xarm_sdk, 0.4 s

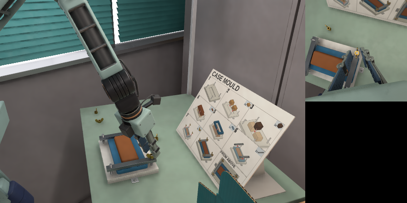R 537 -73 86, 35 21 -91, 50 -86 0, 31. Base. Camera 341 -709 568, 28 86 -42, 95 -31 -1
arm.set_servo_cartesian([536.8, -73.1, 86.2, -179.9, -24.2, 30.3])
arm.set_gripper_position(191)
base.move(0.0, 0.0, 0.0)

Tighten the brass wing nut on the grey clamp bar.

arm.set_servo_cartesian([542.0, -86.8, 96.7, -180.2, -7.0, 30.0])
base.move(0.1, 0.0, 0.0)
